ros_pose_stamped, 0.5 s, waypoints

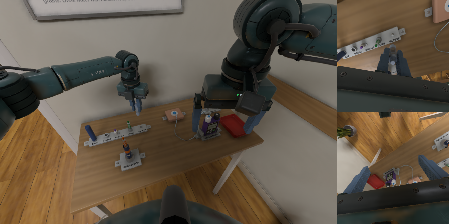R 334 -113 301, 0 0 -100, 0 100 0, 110. L 572 154 145, 1 -1 -100, -19 -98 1, 16. Base. Camera 113 3 545, 74 2 -67, 3 -100 0
right_pose: {position: {x: 0.3338, y: -0.1130, z: 0.3010}, orientation: {x: 0.000, y: -1.000, z: -0.001, w: 0.000}}
right_gripper: {position: 0.1100}
left_pose: {position: {x: 0.5720, y: 0.1542, z: 0.1447}, orientation: {x: 0.995, y: -0.095, z: 0.004, w: 0.004}}
left_gripper: {position: 0.0164}
base: {forward: 0.0000, left: 0.0000, turn_left: 0.000}

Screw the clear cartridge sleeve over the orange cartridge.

right_pose: {position: {x: 0.3337, y: -0.1129, z: 0.3011}, orientation: {x: 0.000, y: -1.000, z: -0.001, w: 0.000}}
left_pose: {position: {x: 0.5031, y: 0.1613, z: 0.2031}, orientation: {x: 0.926, y: 0.376, z: 0.005, w: 0.005}}
left_gripper: {position: 0.0116}
base: {forward: -0.0001, left: 0.0001, turn_left: 0.000}
